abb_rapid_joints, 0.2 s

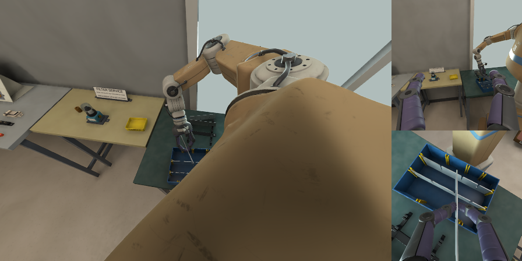R joints 72 49 -107 95 -64 16 79, 240 -281 119, -40 31 -86, 58 81 3, 0, tips 0 -6 145, 0 6 146. L joints 4 64 34 97 -81 53 133, 343 357 503, 33 -94 -7, -94 -33 -3, 126, tips 0 75 146, 0 -74 147. Torso joints 713. Base. Head -58 56. Camera 52 -59 710, 30 -48 -83, -85 -53 0
T_ROB_R: MoveAbsJ [72.2,48.8,-106.9,95.0,-64.3,15.8,79.1], vmax, fine, tool0;
T_ROB_R: g_MoveTo 0.0;
T_ROB_R: Set_thumb [0.0,-6.1,145.1];
T_ROB_R: Set_index [0.0,5.8,146.3];
T_ROB_L: MoveAbsJ [3.7,64.0,33.9,97.1,-80.7,53.2,133.4], vmax, fine, tool0;
T_ROB_L: g_MoveTo 126.1;
T_ROB_L: Set_thumb [0.0,74.6,146.0];
T_ROB_L: Set_index [0.0,-74.1,146.5];
Set_torso [712.5];
Set_base [0.0,0.0,0.0];
Set_head [-57.9,55.9];

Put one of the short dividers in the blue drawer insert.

T_ROB_R: MoveAbsJ [69.1,51.5,-103.3,100.9,-60.1,11.4,90.4], vmax, fine, tool0;
T_ROB_R: g_MoveTo 0.5;
T_ROB_R: Set_thumb [0.0,14.3,132.7];
T_ROB_R: Set_index [0.0,-26.3,124.2];
Set_head [-57.8,55.8];
